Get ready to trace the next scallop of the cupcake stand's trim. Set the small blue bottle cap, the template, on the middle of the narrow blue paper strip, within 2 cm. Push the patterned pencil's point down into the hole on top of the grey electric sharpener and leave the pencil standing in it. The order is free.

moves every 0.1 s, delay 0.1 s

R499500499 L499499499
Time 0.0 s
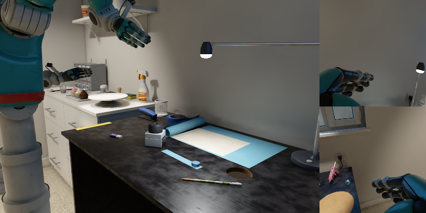C513 R493495403584555500501500400064t510492581i514569582m503570583r492570580l481569568e460447381 L422524494581512442443540428063t510508581i514431582m503430583r492430580l481431568e337511487

L499493499
L499484499
R499499499 L499474500
L499465500
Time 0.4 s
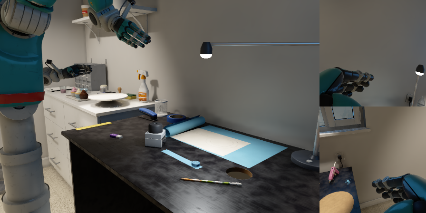C513 R493495403584555500501500400064t510492581i514569582m503570583r492570580l481569568e460447381 L422519495581512442443540428063t510508581i514431582m503430583r492430580l481431568e336509488

L499466499
L499474498
L499485498
L499493499
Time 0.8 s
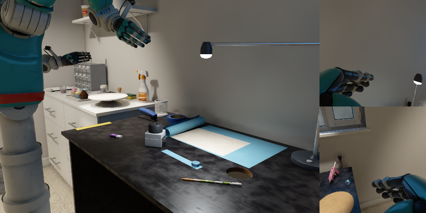C513 R493494403584555500501500400064t510492581i514569582m503570583r492570580l481569568e460447381 L422507494581512442443540428063t510508581i514431582m503430583r492430580l481431568e334504490

hold
hold
L499500499
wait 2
L499501499
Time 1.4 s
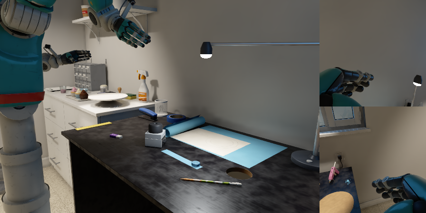C513 R493494403584555500501500400064t510492581i514569582m503570583r492570580l481569568e460447381 L422506494581512442443540428063t510508581i514431582m503430583r492430580l481431568e333503490

R499499499 L499502499
Re497503498 L499504499e501505502
Re495506497 L499507499e500507502
Re494507496 L499508499e501509502
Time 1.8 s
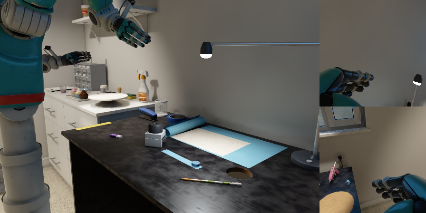C513 R493495403584555500501500400064t510492581i514569582m503570583r492570580l481569568e460447381 L422508494581512442443540428063t510508581i514431582m503430583r492430580l481431568e334504490

Re494506496 L499509499e501509502
Re494508496 L499512499e501511502
Re493509496 L499514499e501513501
Re492511495 L499515499e501515501
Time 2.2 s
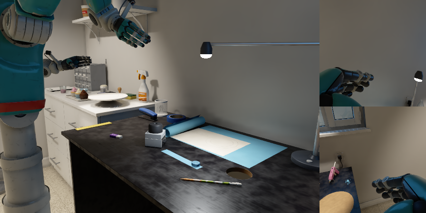C513 R493494403584555500501500400064t510492581i514569582m503570583r492570580l481569568e457450379 L422513494581512442443540428063t510508581i514431582m503430583r492430580l481431568e334508491

Re491512495 L499516499e501516502
Re491514495 L499517500e501517502
R499498499e491515495 L499518500e501518501
Re491515496 L499520499e501519501
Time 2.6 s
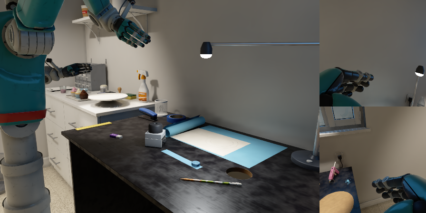C513 R493494403583555500501500400064t510492581i514569582m503570583r492570580l481569568e453455377 L422520495581512442443540428063t510508581i514431582m503430583r492430580l481431568e334515491

Re491516497 L499521499e501519501
Re491517497 L499522499e501520501
Re492517498 L499522499e501521501
Re492517499 L499522499e501520501
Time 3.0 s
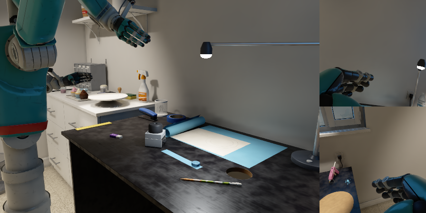C513 R493494403583555500501500400064t510492581i514569582m503570583r492570580l481569568e449462375 L422530495581512442443540428063t510508581i514431582m503430583r492430580l481431568e334523491

Re493517499 L499522499e501520501
Re494517500 L500523499e501520501
Re494517501 L500522499e501520501
Re494517501 L499520499e501519501
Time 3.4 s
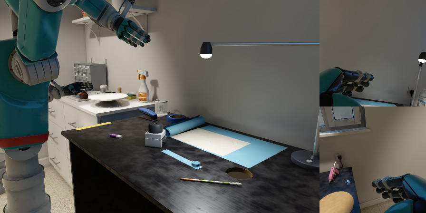C513 R493494403583555500500500400064t510492581i514569582m503570583r492570580l481569568e445472374 L422541494581512442443540428063t510508581i514431582m503430583r492430580l481431568e334534491

Re495517502 L499519499e500519501
Re495517502 L499519499e501519501
Re495517503 L499520500e501519501
Re496517504 L499519500e501519501
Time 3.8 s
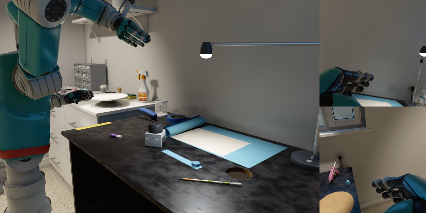C513 R493494403583555500501500400064t510492581i514569582m503570583r492570580l481569568e443477374 L422548494581512442443540428063t510508581i514431582m503430583r492430580l481431568e334540491

R500500499e496517504 L499518499e500519501
Re496517505 L499517499e500519501
Re497517505 L499516499e500518501
R499500499e498514505 L499514499e500516501
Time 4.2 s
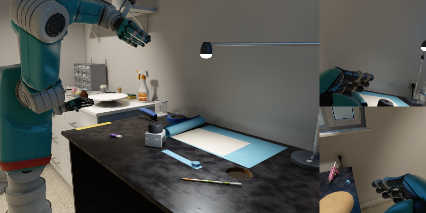C513 R493494403583555500501500400064t510492581i514569582m503570583r492570580l481569568e441487377 L422557495581512442443540428063t510508581i514431582m503430583r492430580l481431568e334550492

Re499511504 L500512499e501513501
Re499509503 L499510499e501510501
Re499507503 L499509499e501509501
R499501499e500506503 L499507499e501507501
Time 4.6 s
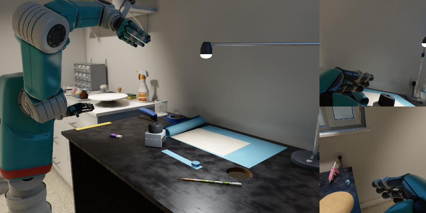C513 R493494403584555500500500400064t510492581i514569582m503570583r492570580l481569568e440490378 L422561495581512442443540428063t510508581i514431582m503430583r492430580l481431568e334554492

Re500505502 L499505499e501505501
R500501499 L499503499
hold
hold
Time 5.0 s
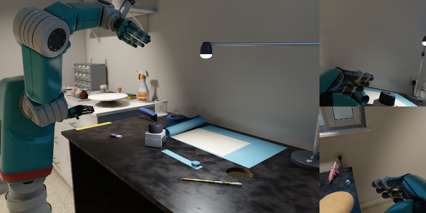C513 R493494403584555500500500400064t510492581i514569582m503570583r492570580l481569568e440492378 L422563494581512442443540428063t510508581i514431582m503430583r492430580l481431568e334556492

hold
Rm500497500
Ri498500500m500481497r500488501l500496502
Ri497500500m501465484r500468493l502478504
Ri496500500m501465473r501458474l504461493
Rm501478470r502470466l505462474
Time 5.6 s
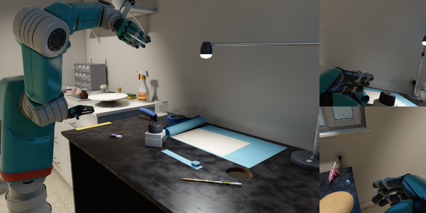C513 R493494403584555500500500400054t510492581i512569582m504543574r492548578l482555572e440492378 L422563495581512442443540428063t510508581i514431582m503430583r492430580l481431568e334556492

Rm500493483r501487473l503479469
Rm501498492r500499486l501496479
Rm500499497r500500495l500501493
hold
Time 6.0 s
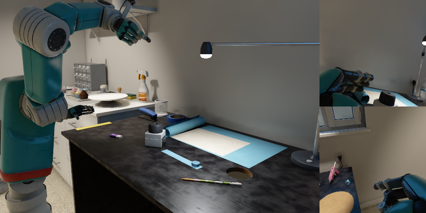C513 R493495403584555500500500400047t510492581i510569582m504529550r493527545l486526541e440492378 L422563495581512442443540428063t510508581i514431582m503430583r492430580l481431568e334556492

R500500497501500500500m500500499r500500499l500500499
R504502491503502500500
R509506483505504500500r500500499l500500499
R515512474507505501500l500500499 L500500499
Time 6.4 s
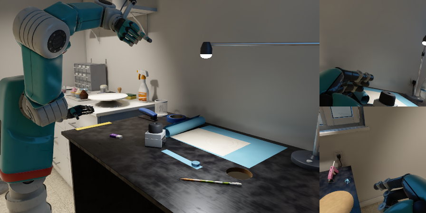C513 R495496399584555500498504400047t510492581i510569582m504529549r493526544l486526540e441494376 L422564495581512442443540428063t510508581i514431582m503430583r492430580l481431568e334556492

R520518467509506502500
R524526462511508503500
R527536459512508504500e512525481
R529547460512508505500e514530481
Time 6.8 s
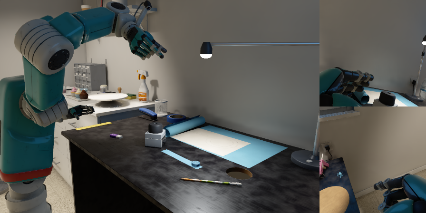C513 R505507384581559500487519403047t510492581i510569582m504529549r493526544l486526540e446503368 L422564495581512442443540428063t510508581i514431582m503430583r492430580l481431568e334556492

R529558466511507507500e519536483
R530569475510504509500e522541487
R529578488508501510500e524545492
R527582503506497510500e527546500
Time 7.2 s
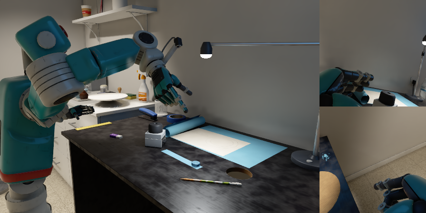C513 R518536373573568505478531407047t510492581i510569582m504529549r493526544l486526540e454520362 L422564494581512442443540428063t510508581i514431582m503430583r492430580l481431568e334556492

R524582520503493509500e528545508
R520577534500489507500e529542516
R516569547498485505500e527540521
R513559557496481503500e526535528
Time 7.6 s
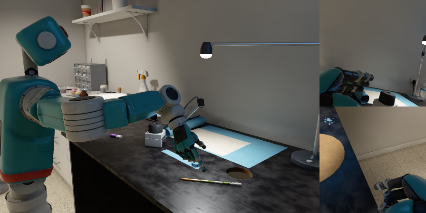C513 R527566384564575515486530406047t510492581i510569582m504529549r493526544l486526540e463534365 L423564494581512442443540428063t510508581i514431582m503430583r492430580l481431568e334556492

R509548565495478500500e524527534
R505536569493475497500e522519537
R501527567492475495500e518513537
R498518564492475493500e515508537
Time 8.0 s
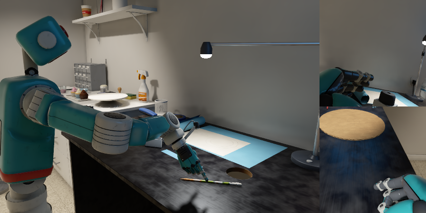C513 R531586413558576529519522404047t510492581i510569582m504529549r493526544l486526540e473546379 L423564494581512442443540428063t510508581i514431582m503430583r492430580l481431568e334556492

R496511558492476492500e511503533
R495506550493478492500e509501531
R495502542494482492500e506500526
R495500533495485493500e504499522
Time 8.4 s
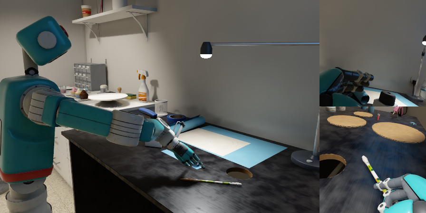C513 R529590439555573540554505416047t510492581i510569582m504529549r493526544l486526540e479548396 L422564494581512442443540428063t510508581i514431582m503430583r492430580l481431568e334556492

R496499524496489495500e502498516
R497498514498493497500e502499512
R498499505499497498500
hold
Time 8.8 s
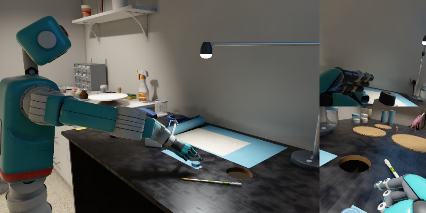C513 R529589446554572543563499422047t510492581i510569582m504529549r493526544l486526540e480547400 L422564495581512442443540428063t510508581i514431582m503430583r492430580l481431568e334556492

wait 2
R499499499
R499499498
R498499498
hold
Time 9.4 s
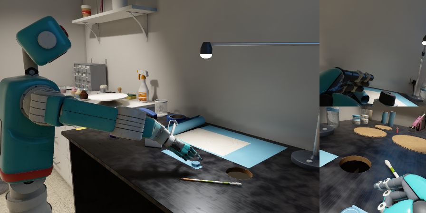C513 R528589446555572543563498423047t510492581i510569582m504529549r493526544l486526540e480547400 L422564495581512442443540428063t510508581i514431582m503430583r492430580l481431568e334556492

R499499499
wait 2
R503503502
R507509505
R508513506
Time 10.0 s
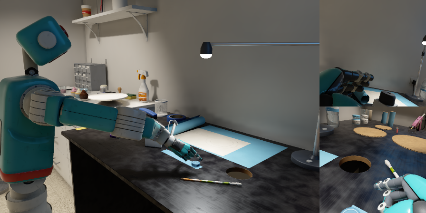C513 R529590446555572543563498423047t510492581i510569582m504529549r493526544l486526540e480547400 L422564494581512442443540428063t510508581i514431582m503430583r492430580l481431568e334556492

R506514505
R503513502
R500511500
R499507499
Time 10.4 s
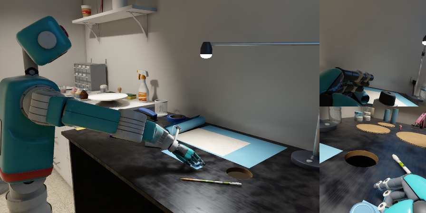C513 R532596449555572543563498423047t510492581i510569582m504529549r493526544l486526540e479550405 L422564495581512442443540428063t510508581i514431582m503430583r492430580l481431568e334556492

hold
hold
Rt500502501i500498501
Rt500507501i500495501
hold
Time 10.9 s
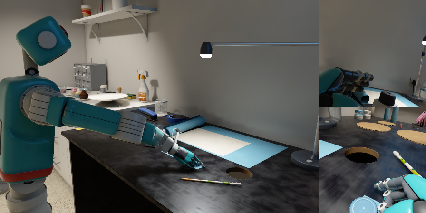C513 R532598449555572543563498423046t510493582i510568582m504529549r493526544l486526540e479551406 L422564495581512442443540428063t510508581i514431582m503430583r492430580l481431568e334556492

Ri500495500
Rt500504500i500495500
Rt500504500
Ri500495500
Rt500503500i500495500
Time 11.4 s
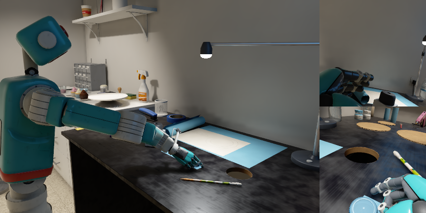C513 R532598449555572543563498423033t510502582i510560583m504529549r493526544l486526540e479551406 L422564495581512442443540428063t510508581i514431582m503430583r492430580l481431568e334556492

Rt500503500
Rt500503500i500495500
Rt500503500i500495500
Rt500503500i500495500
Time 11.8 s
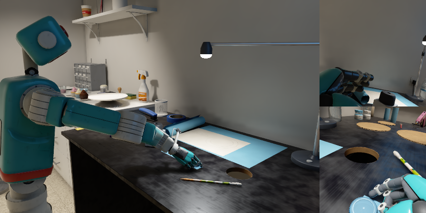C513 R532598449555572543563498423025t510506582i510553583m504529549r493526544l486526540e479551406 L422564495581512442443540428063t510508581i514431582m503430583r492430580l481431568e334556492

Rt500504500i500495500
Ri500495500
Rt500504500i500495500
Rt500504500i500495500
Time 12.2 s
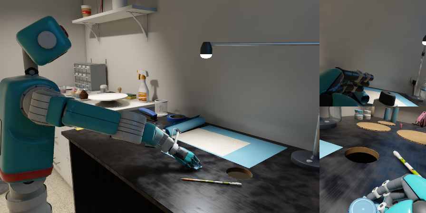C513 R532598449555572543563498423020t510509582i510548583m504529549r493526544l486526540e479551406 L422564495581512442443540428063t510508581i514431582m503430583r492430580l481431568e334556492

Rt499500500i500499500
Rt500506499i501493498m500500499
Rt501512498i502488497m500500498r500500498l501500498
Rt501516497i502485496
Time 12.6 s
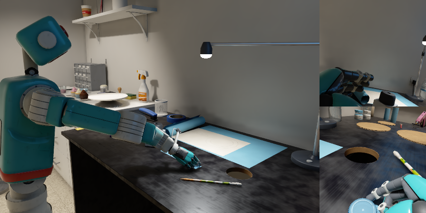C513 R532598449555572543563498423018t510510582i510546583m504529549r493526544l486526540e479551406 L422564495581512442443540428063t510508581i514431582m503430583r492430580l481431568e334556492

Rm500500498
Rm500500498r500500498l500500498
Rt501510498i501491498m500500498
R499493500t501507499i500493499m500500498r500500498
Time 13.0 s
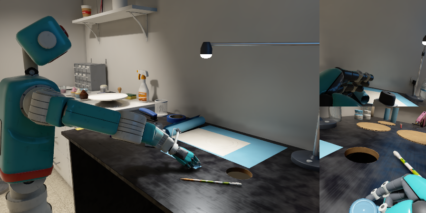C513 R532598449555572543563498423017t510511582i510546583m504529546r493526541l486526537e479551406 L422564495581512442443540428063t510508581i514431582m503430583r492430580l481431568e334556492

R498484501m500500498l500500499
R491481508r500501499l500501499
R482485519
R476492527
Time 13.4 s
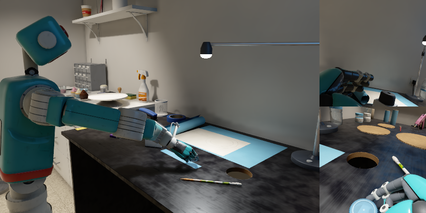C513 R529592452555572543563499423017t510511582i509546583m504529544r493527539l486527536e480549405 L422564494581512442443540428063t510508581i514431582m503430583r492430580l481431568e334556492

R473498530
R478505523501500501500
R487511513
R494510505
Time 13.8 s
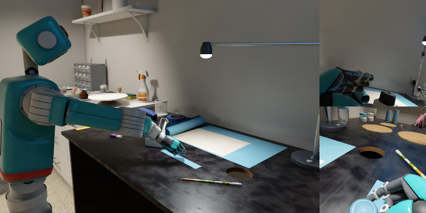C513 R520593463554572544563499422017t510511582i509546583m504529544r493527539l486527535e478551414 L422564495581512442443540428063t510508581i514431582m503430583r492430580l481431568e334556492

hold
hold
hold
R499502500
R498505500500500499500e499500507
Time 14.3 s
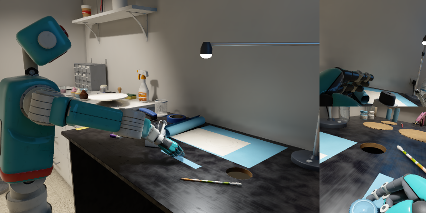C513 R519595464554572544563500423017t510511582i509546583m504529544r493527539l486527535e478552415 L422564495581512442443540428063t510508581i514431582m503430583r492430580l481431568e334556492

R497506500e499499508
R497505501e499499508
R498503500
hold
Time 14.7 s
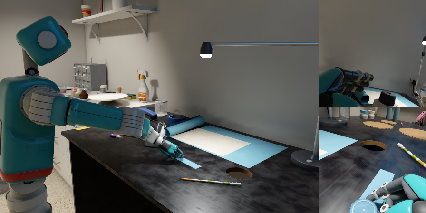C513 R518597464555572543563499423017t510511582i509546583m504529544r493527539l486527535e478551417 L422564495581512442443540428063t510508581i514431582m503430583r492430580l481431568e334556492

hold
Rt499507499i501492498
Rt499504500i501497499m500500501
Rt499497500i500507499r500500501
Rt500488499i500517498m500501502l500500501
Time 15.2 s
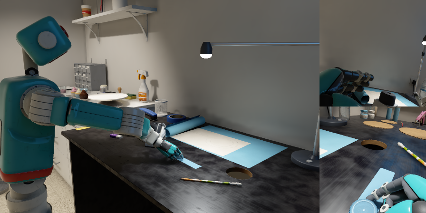C513 R518598464555572544563499423018t510510582i509546583m504529544r493527539l486527535e478551417 L422564495581512442443540428063t510508581i514431582m503430583r492430580l481431568e334556492

Rt500483498i500519498m500500504
Rt501486498i501517498r500500501l501498502
Rr500500501l501499502
Rt500496499m500500501r500500501l500499502
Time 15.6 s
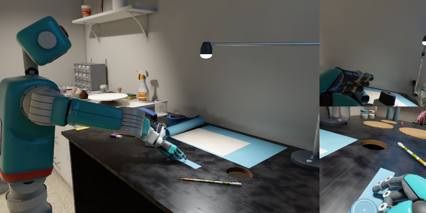C513 R518598464555572544563499423042t510496581i510566581m504529548r493527540l486526537e478551417 L422564495581512442443540428063t510508581i514431582m503430583r492430580l481431568e334556492

Rt500498499r500500501l500500502
R499498499t500501498i500497497r500500503
R499489499t500509494i499488492
R500479499t500511493
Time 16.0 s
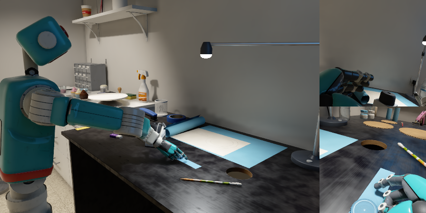C513 R518597464555572544563499423044t510494579i510567579m504529549r493527543l486526539e478551417 L422564495581512442443540428063t510508581i514431582m503430583r492430580l481431568e334556492

R500470498t500511494i500490495
R499465499t500509497i501490499
R499470499t500509499i501490500
R499478499i500495500
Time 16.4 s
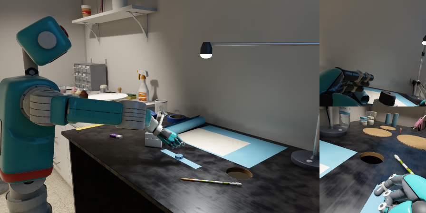C513 R518583464554572544563499423021t510509573i510550573m504529549r493527544l486526539e480544414 L422564495581512442443540428063t510508581i514431582m503430583r492430580l481431568e334556492

R500488499i500496500
Rt500501500i500498500
hold
Rt500502499
Rt501505498i501495498r500500499
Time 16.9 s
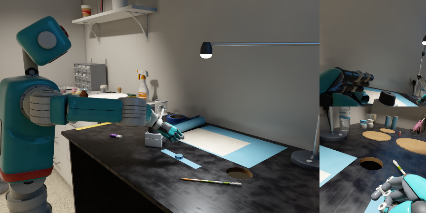C513 R518580464555572544563499423016t510513572i511547573m504529549r493527544l486526539e480543414 L422564495581512442443540428063t510508581i514431582m503430583r492430580l481431568e334556492

R499499499502501500500t501502500i500500499
R500499500506504502500i500501500
R502499501513508504500
R503498502521512506500
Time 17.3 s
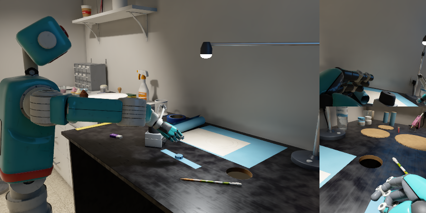C513 R519580465555570546560505420013t511515572i511546573m504529549r493527543l486526539e480543414 L422564495581512442443540428063t510508581i514431582m503430583r492430580l481431568e334556492

R505498501528517508500e499511498
R507498500534523510500e498514497
R510498497538528512500e498513497
R513499492542533514500e498514494
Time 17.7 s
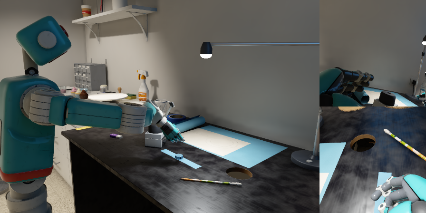C513 R522579466564552557527554420013t511515572i511547573m504529549r493527543l486526539e479548412 L422564495581512442443540428063t510508581i514431582m503430583r492430580l481431568e334556492

R516500487545539517500e498514494
R518502482546543519500e497514493
R518504476546547520500e496515491
R518507470546550521500e496515490
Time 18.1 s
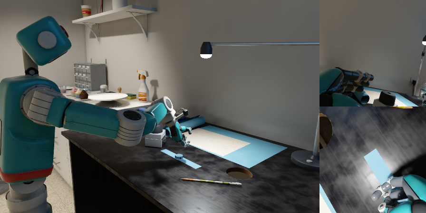C513 R529579460582538543477591465013t511515572i511547573m504529549r493527543l486526539e479552409 L422564495581512442443540428063t510508581i514431582m503430583r492430580l481431568e334556492

R518510465545552523500e495514489
R516511462543552524500e495513488
R514512460540551524500e495511488
R512512460537549523500e495509488
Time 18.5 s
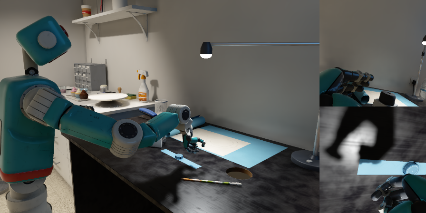C513 R538585442583555500456565562013t511515572i511547573m504529549r493527543l486526539e476560402 L422564494581512442443540428063t510508581i514431582m503430583r492430580l481431568e334556492

R509512461534546521500e495509488
R506511464531541519500e494509489
R504509468527536516500e495507491
R503507472522530513500e496505492
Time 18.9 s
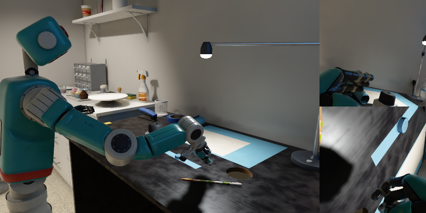C513 R540590428562578487491523597013t511515572i511547573m504529549r493527543l486526539e474563397 L422564494581512442443540428063t510508581i514431582m503430583r492430580l481431568e334556492

R501505478518522510500e497503494
R500503485512515507500e498502497
R500501492507509504500
hold
